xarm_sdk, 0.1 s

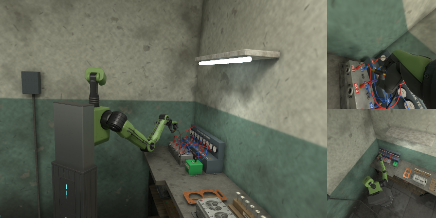R 723 -284 1013, 33 -25 -91, 94 0 34, 1, tips 18 35 106, 18 57 108, 6 45 63, -10 43 56. Base. Camera -953 -985 1513, 89 43 -16, 45 -89 5
arm.set_servo_cartesian([722.9, -284.0, 1013.3, 159.3, 13.4, 84.7])
arm.set_gripper_position(10)
arm.move_thumb(18.4, 35.0, 106.0)
arm.move_index(18.4, 57.0, 108.0)
arm.move_middle(6.4, 45.3, 62.8)
arm.move_ring(-10.0, 43.1, 55.7)
base.move(0.0, 0.0, 0.0)

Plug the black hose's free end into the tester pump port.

arm.set_servo_cartesian([730.6, -317.2, 1016.6, 159.2, 19.9, 85.7])
arm.set_gripper_position(0)
arm.move_thumb(21.2, 58.0, 90.0)
arm.move_index(24.7, 33.1, 88.9)
arm.move_middle(6.5, 45.4, 62.8)
arm.move_ring(-10.0, 43.2, 55.7)
